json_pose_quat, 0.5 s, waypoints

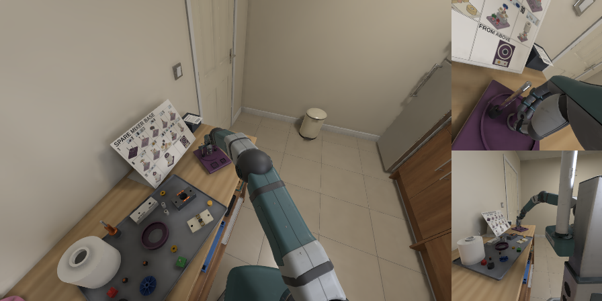R 705 435 58, 4 4 -100, 85 53 6, 13, tips 15 32 124, 24 60 126, 6 59 126. Base. Camera 19 190 780, 69 15 -71, 21 -98 0
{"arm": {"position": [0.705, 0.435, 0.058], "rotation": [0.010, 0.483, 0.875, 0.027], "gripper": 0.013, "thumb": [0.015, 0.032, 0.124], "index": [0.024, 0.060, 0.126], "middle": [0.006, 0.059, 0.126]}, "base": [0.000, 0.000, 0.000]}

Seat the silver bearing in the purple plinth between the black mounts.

{"arm": {"position": [0.706, 0.435, 0.048], "rotation": [0.010, 0.484, 0.875, 0.027], "gripper": 0.000, "thumb": [0.017, 0.052, 0.118], "index": [0.022, 0.049, 0.122], "middle": [0.006, 0.050, 0.122]}}
